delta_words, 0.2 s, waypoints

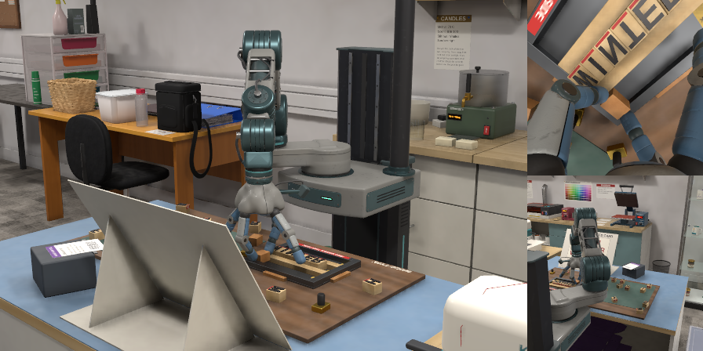R -12 539 1486, 1 100 1, -69 1 -73, 29, tips 0 -25 158, 116 0 144, 0 23 157, -115 0 145. Base. Camera 585, 0 24 97, 100 1 0

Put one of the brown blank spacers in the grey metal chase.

R down 1 close 1i500500500r500500500 B500500500
